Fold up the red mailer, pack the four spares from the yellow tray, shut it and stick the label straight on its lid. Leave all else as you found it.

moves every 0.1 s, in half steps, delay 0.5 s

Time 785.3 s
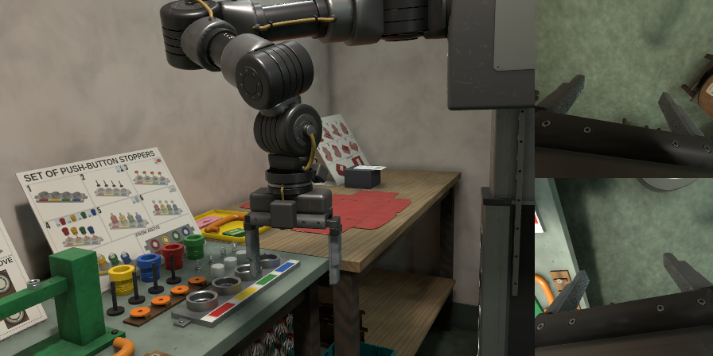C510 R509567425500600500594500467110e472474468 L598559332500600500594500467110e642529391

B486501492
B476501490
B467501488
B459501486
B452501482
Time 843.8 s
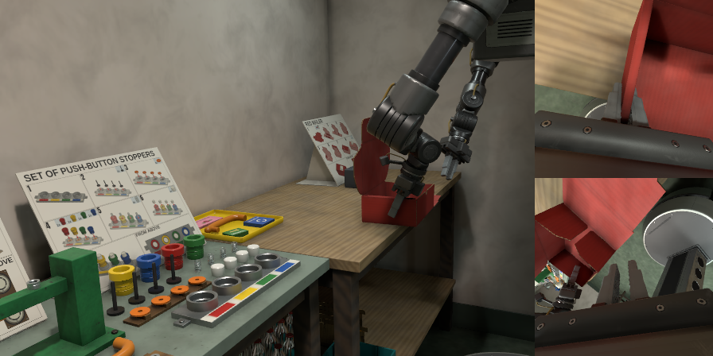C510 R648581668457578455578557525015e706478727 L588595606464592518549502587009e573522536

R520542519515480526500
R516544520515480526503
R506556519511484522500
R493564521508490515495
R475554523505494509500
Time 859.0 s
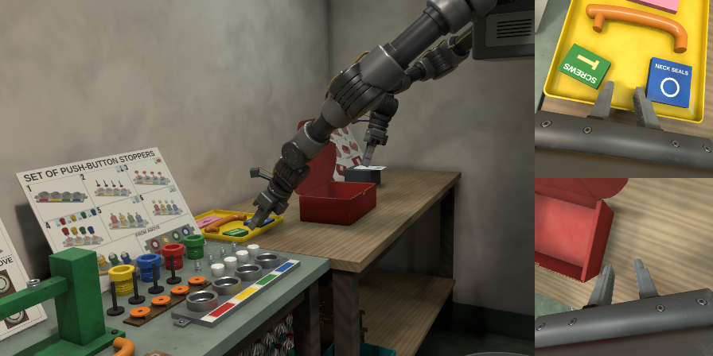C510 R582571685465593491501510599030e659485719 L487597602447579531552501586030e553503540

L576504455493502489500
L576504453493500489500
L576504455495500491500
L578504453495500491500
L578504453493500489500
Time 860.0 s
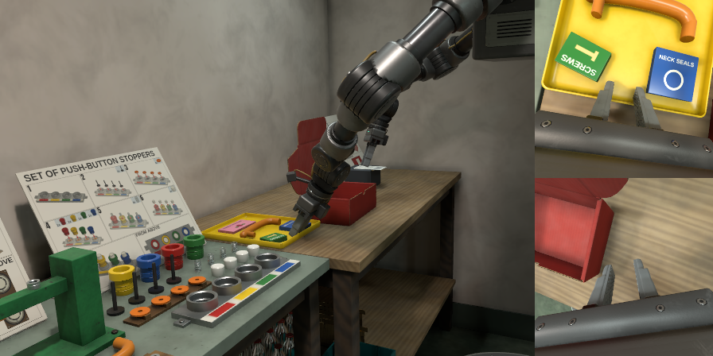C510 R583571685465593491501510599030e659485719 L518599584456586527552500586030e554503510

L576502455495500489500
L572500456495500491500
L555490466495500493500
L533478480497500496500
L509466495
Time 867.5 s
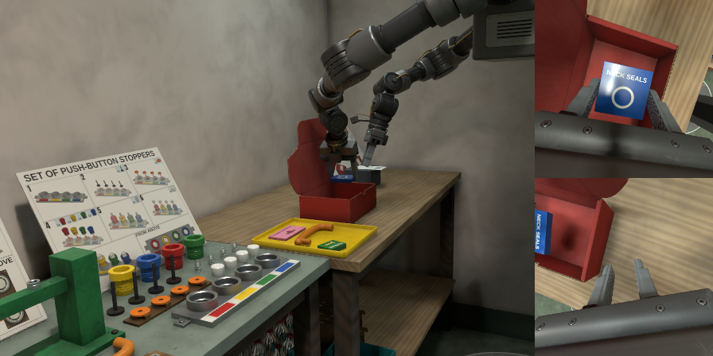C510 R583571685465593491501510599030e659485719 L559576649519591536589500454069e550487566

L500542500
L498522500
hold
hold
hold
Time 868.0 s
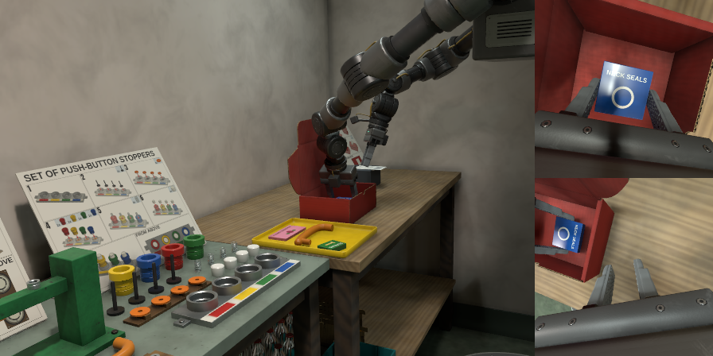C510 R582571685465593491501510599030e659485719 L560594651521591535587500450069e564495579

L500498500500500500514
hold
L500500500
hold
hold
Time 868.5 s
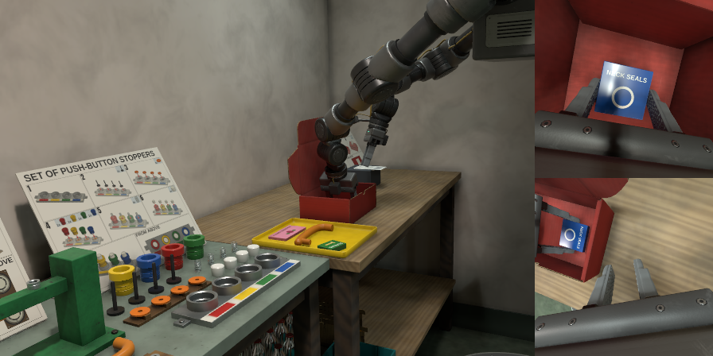C510 R582571685465593491501510599030e659485719 L559600651520591535587500451069e571497584

hold
L500496500
L500476500
L500450500
L498422498
L499406494
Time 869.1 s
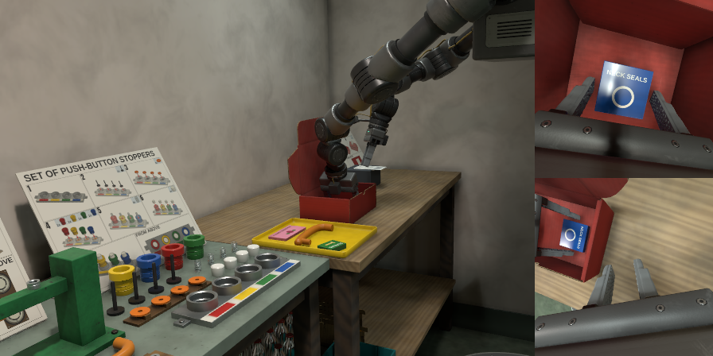C510 R582571685465593491501510599030e659485719 L559600651520591535587500451083e571497584

L495406477500502500500
L491422455498504502500
L485456426494508503500
L479488405492510503496
L477506394492510503500
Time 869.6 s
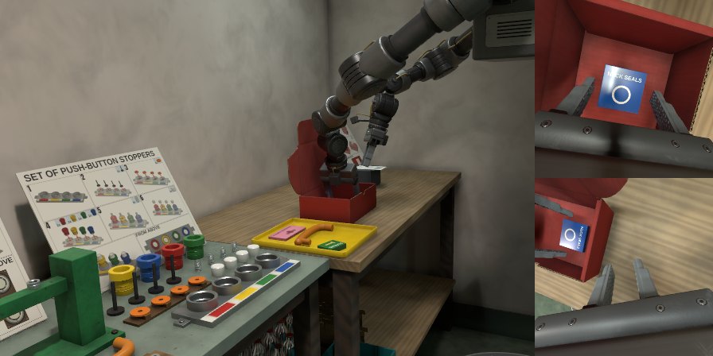C510 R582571685465593491501510599030e659485719 L559590651519592535587500451083e561493576

L475508392494510503500e474502414
L477508394494510503496e478498415
L479508393493510505500
L479508395493510505496
L477508394491510505500
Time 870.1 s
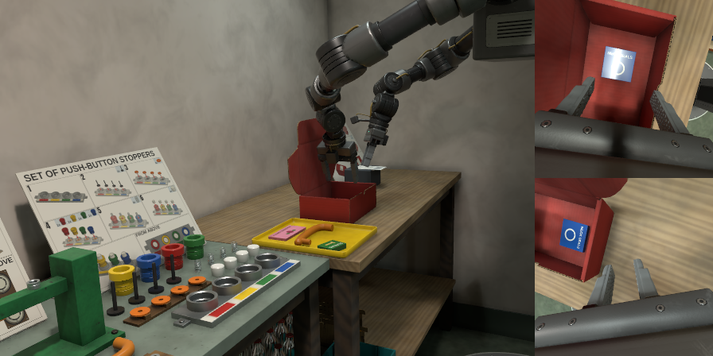C510 R583571685465593491501510599030e659485719 L556574637518593531585501447083e546485559

L476508396491508505500
L476508396494508503496
L477512394494510503500
L476516396491510505500
L478524399491510505500
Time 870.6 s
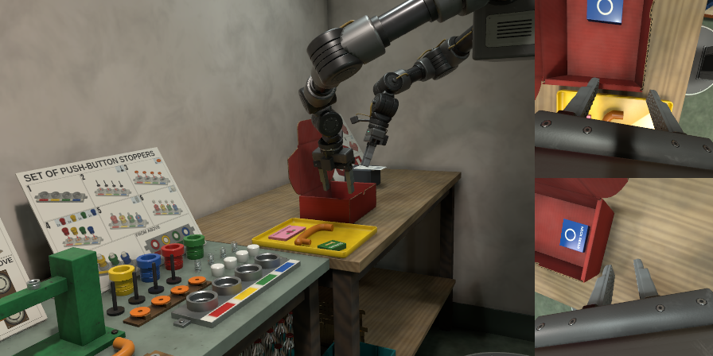C510 R583571685465593491501510599030e659485719 L550576609516596525579502439071e540483536

L478530401493508505496
L477534405493508505500
L479536411493508505500
L485532428496506503500
L488522450498504502500
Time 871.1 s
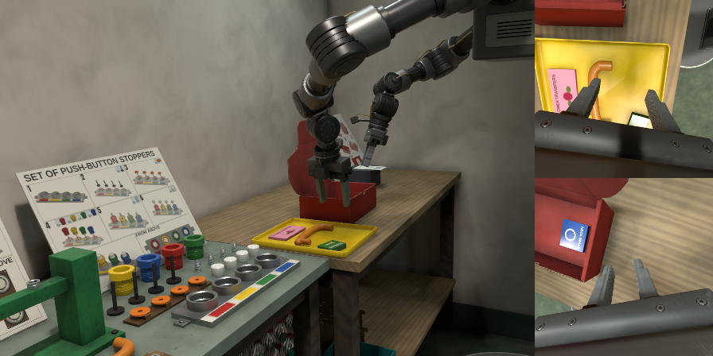C510 R582571685465593491501510599030e659485719 L543579581514598517574501433067e538480517

L493512475
L499504492498502502497
hold
L500498502500500500500
hold
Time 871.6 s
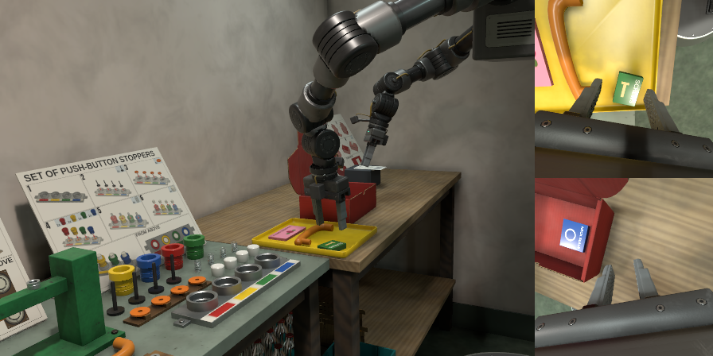C510 R582571685465593491501510599030e659485719 L538588557511599510569500427063e541480503

hold
hold
L500516500
L502532500
L502542502
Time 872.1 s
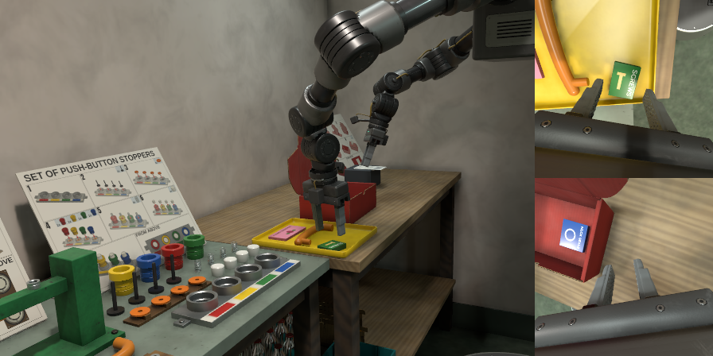C510 R582571685465593491501510599030e659485719 L537589554510599509568500426060e542480502

L500540502
L500536500
L500526500
hold
L500504500
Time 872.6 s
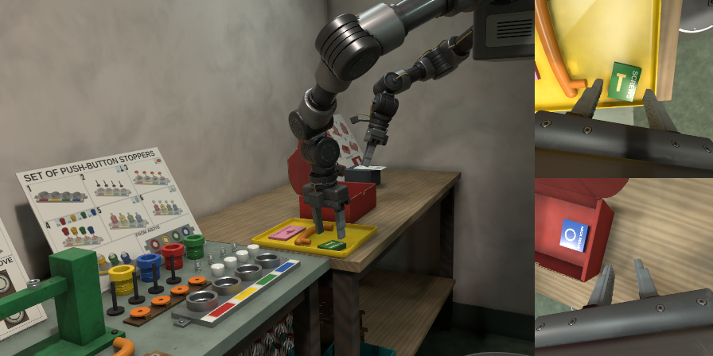C510 R583571685465593491501510599030e659485719 L537591554510599509568500427060e542482503

L500500500500500500496
hold
hold
L500500500500500500496
hold
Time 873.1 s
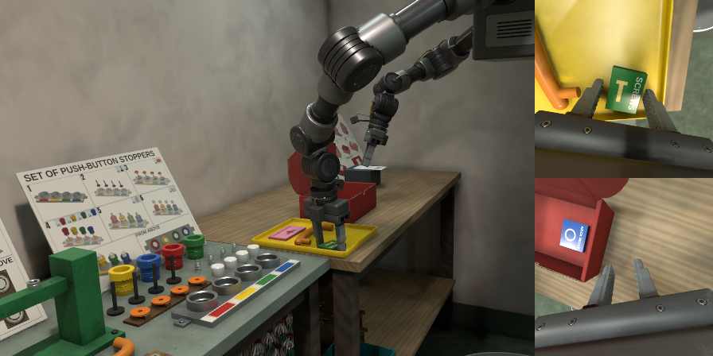C510 R582571685465593491501510599030e659485719 L537600554510599509568500427060e544487507

L500500500500500500496
hold
L500500500500500500496
hold
L500500500500500500496
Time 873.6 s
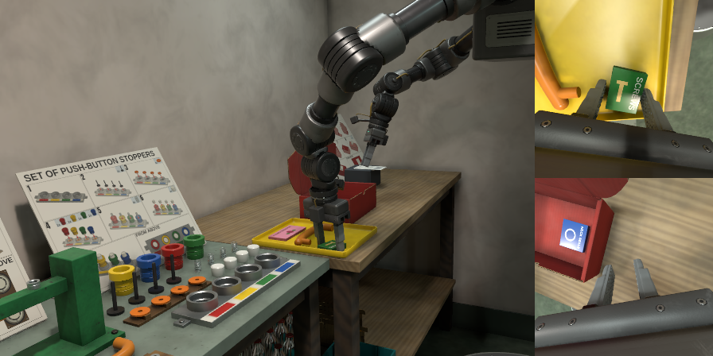C510 R582571685465593491501510599030e659485719 L537600554510599509568500427052e544487507

hold
hold
hold
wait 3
L503476510
L504448521500498500500
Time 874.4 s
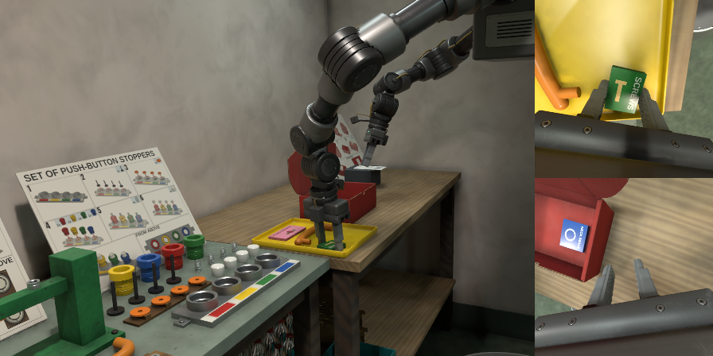C510 R582571685465593491501510599030e659485719 L537600554510599509568500427044e544487507

L504422533500496500500
L507410543500496500500
L511414562500494500500
L513430578498492500500
L517456595498490498500
L517476605500488498500
L517488611500488500500
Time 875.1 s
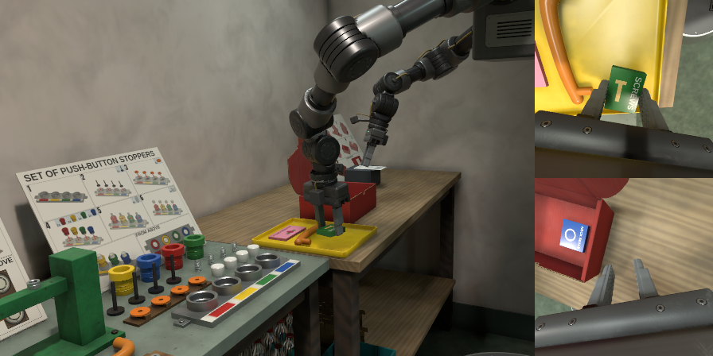C510 R582571685465593491501510599030e659485719 L538588559510599510569500428044e541482505

L517492611500488500500
L519492611500488500500
L519494611500488502500
L517494609500488502500
L517494609502488500500
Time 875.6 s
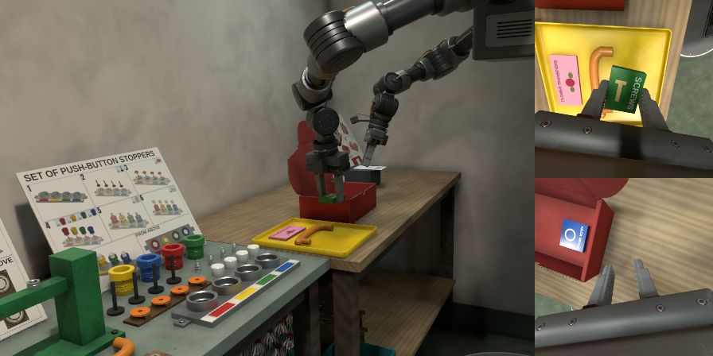C510 R582571685465593491501510599030e659485719 L541575582509599510575500434044e537477519

L517494609502488500500
L517498605500488502500
L514522586500490502500
L511548562502494500500
L506570531502496500500
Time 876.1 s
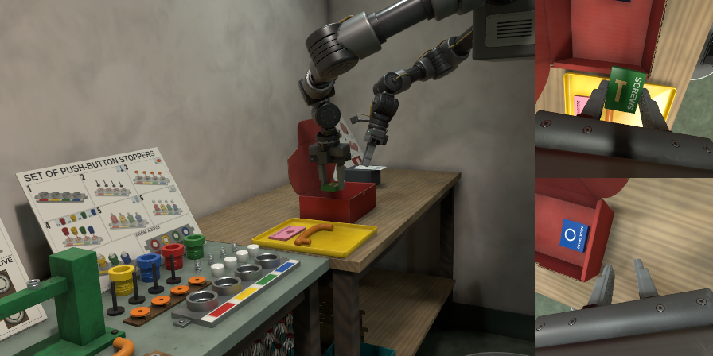C510 R582571685465593491501510599030e659485719 L546573612508599511582500443044e540480546

L499578508
L498584498
L498578498
L500562498
L500542500
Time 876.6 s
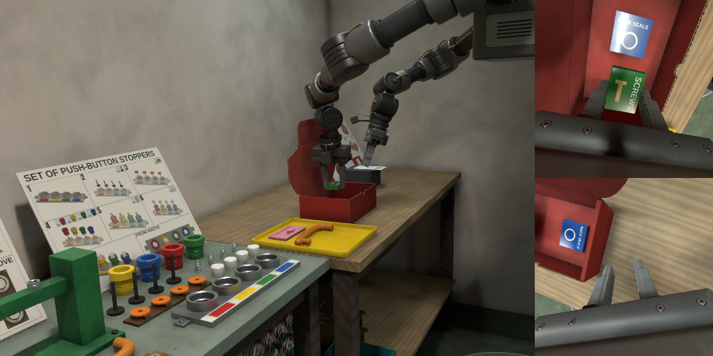C510 R583571685465593491501510599030e659485719 L550579635507599512587499450044e550483571

L500522498
hold
hold
hold
L500500500500500500514
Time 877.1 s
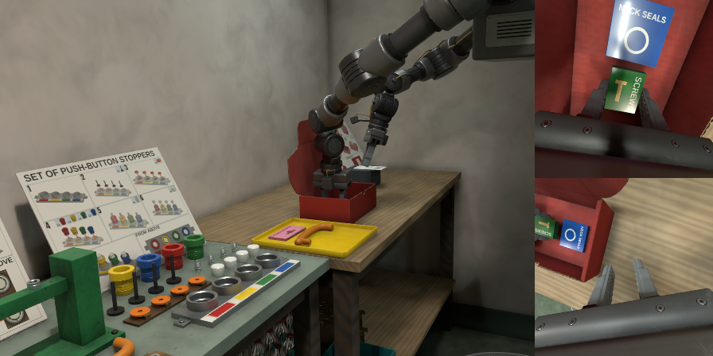C510 R582571685465593491501510599030e659485719 L550597635507599512587500451044e563493580

hold
hold
hold
hold
hold
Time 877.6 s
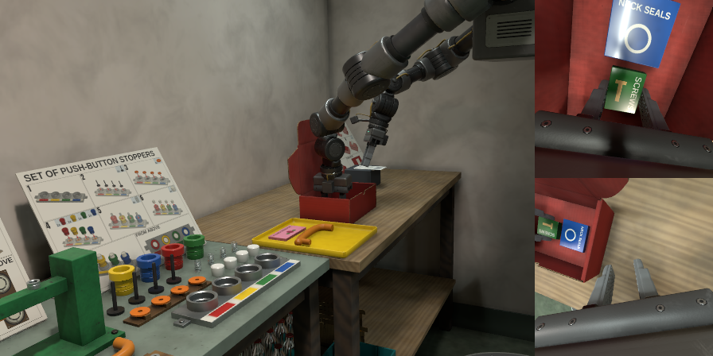C510 R582571685465593491501510599030e659485719 L550600635507599512587500451044e566494581

L500496500
L500474500
L500446500
L498418498
L497400496
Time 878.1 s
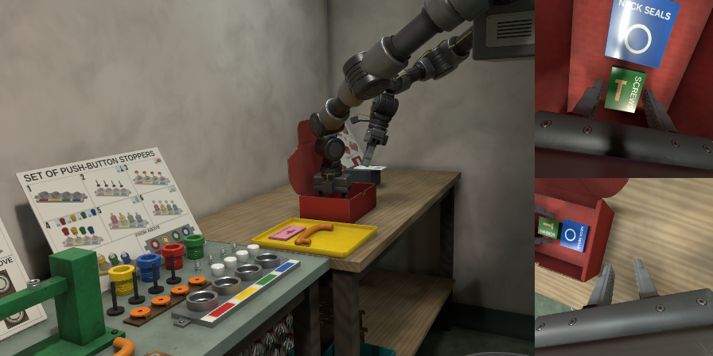C510 R582571685465593491501510599030e659485719 L550600635507599512587500451058e566494581

L487404476
L475418455502502498500
L462454429504502497500
L453482410505500495500
L448500401505500495500
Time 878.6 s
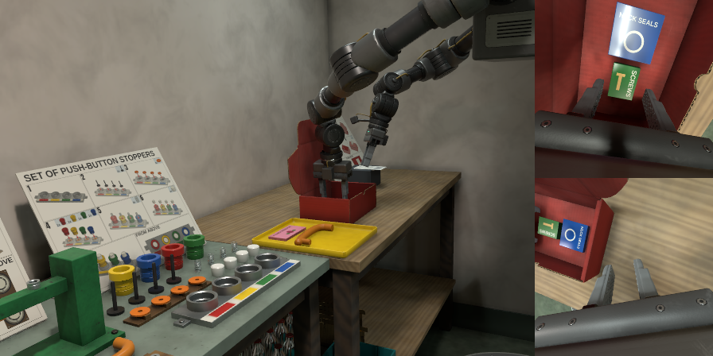C510 R582571685465593491501510599030e659485719 L550587635506599512587501451058e557489575

L448502401505502495506
L449502403504502497500
L449500403504500497500
L449500403504500497500
L446502411506500497500
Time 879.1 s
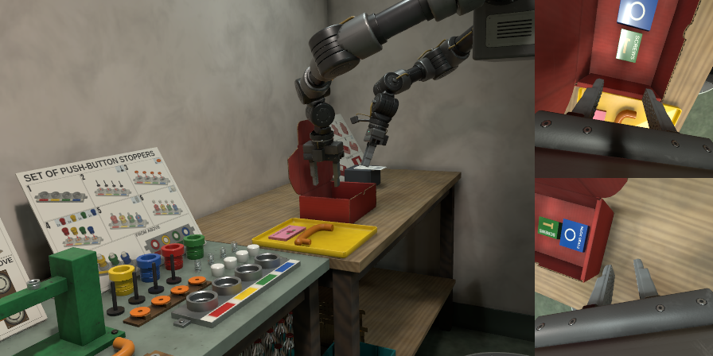C510 R583571685465593491501510599030e659485719 L541573618508598515587501450058e542480555

L437510442506502497500
L428518479504502497500
L438520513502500496500
L456518527502500498500
L477510521
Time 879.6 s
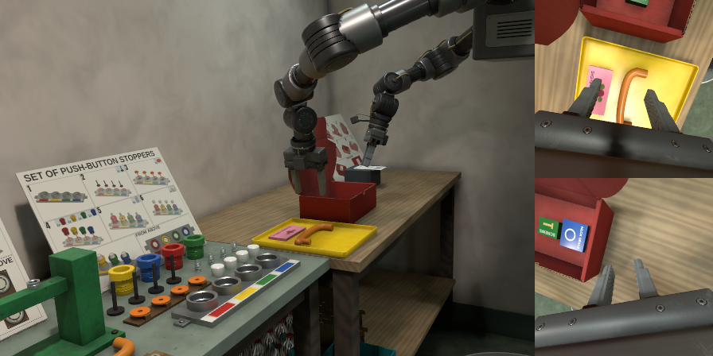C510 R583571685465593491501510599030e659485719 L527573593511597520586500449064e537477530

L493502507
hold
hold
hold
hold
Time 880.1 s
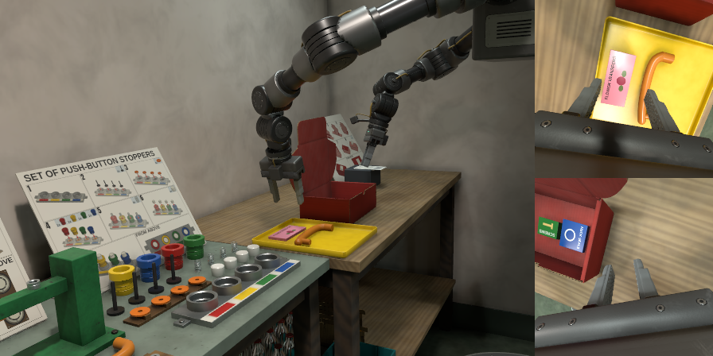C510 R582571685465593491501510599030e659485719 L512578591514596524586500449064e537478534

hold
L500500500
L500500500
hold
hold
